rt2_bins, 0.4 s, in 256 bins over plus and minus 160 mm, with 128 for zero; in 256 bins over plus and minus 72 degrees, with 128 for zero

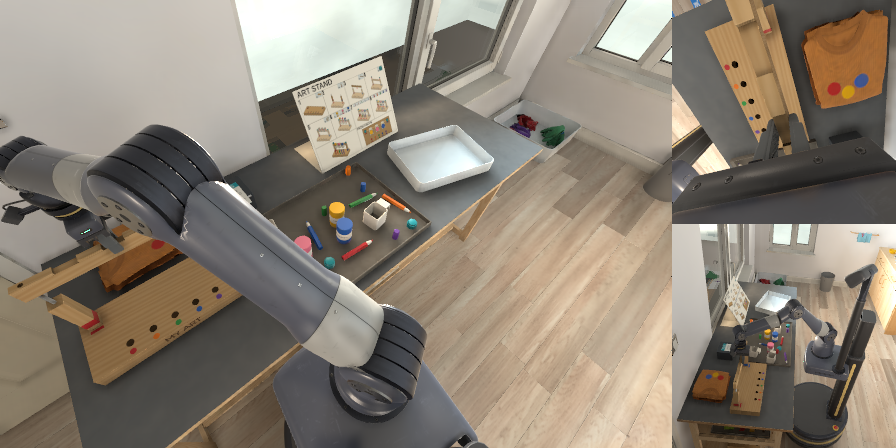R 548 350 251, -1 0 -100, 99 13 -1, 17. Base. Camera 5 117 784, 51 -31 -80, -52 -86 0

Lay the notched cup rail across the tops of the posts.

0 128 128 120 128 128 128 235 128 128 128
